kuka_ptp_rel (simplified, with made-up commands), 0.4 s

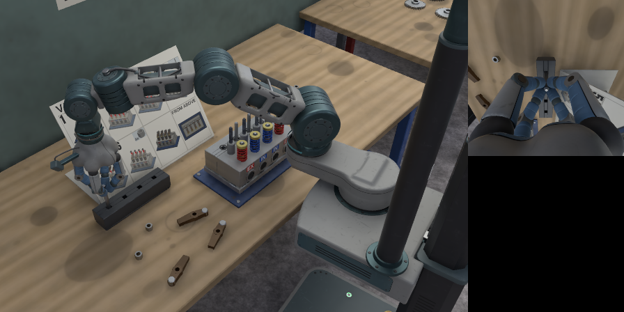R joints -3 -41 52 52 0 77 97, 599 363 122, 0 0 -100, 60 -80 0, 9, tips 0 -14 157, 15 0 157, 0 14 158, -13 0 158. Torso joints 587. Base. Camera -172 883 996, 43 -61 -67, -82 -58 -1

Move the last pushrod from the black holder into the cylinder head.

PTP_REL {A1 0.04, A2 -0.06, A3 -0.05, A4 0.06, A5 0.01, A6 -0.02, A7 0.01}
GRIP(0.0)
SET_thumb({thumb_x 0.0, thumb_y 1.9, thumb_z -1.5})
SET_index({index_x -3.7, index_y 0.0, index_z -2.5})
SET_middle({middle_x 0.0, middle_y -4.3, middle_z -3.1})
SET_ring({ring_x 4.1, ring_y 0.0, ring_z -3.2})
